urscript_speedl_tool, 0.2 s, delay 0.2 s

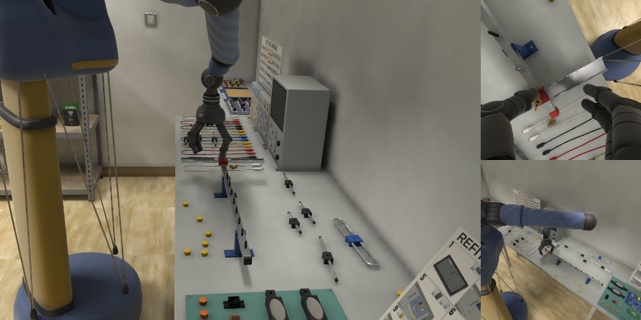R -81 552 1490, 0 100 -1, -90 0 45, 81, tips 0 -54 177, 15 50 178, -15 50 178. Base. Camera 676, 2 37 93, 100 -6 0

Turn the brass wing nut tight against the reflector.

speedl(in_tool([-0.007, 0.026, 0.002, 0.00, 0.00, 0.00]), a=5)
rq_move(125)
set_thumb([0.000, 0.008, -0.006])
set_index([0.000, 0.000, 0.000])
set_middle([0.000, 0.000, 0.000])
set_base([0.000, 0.000, 0.00])
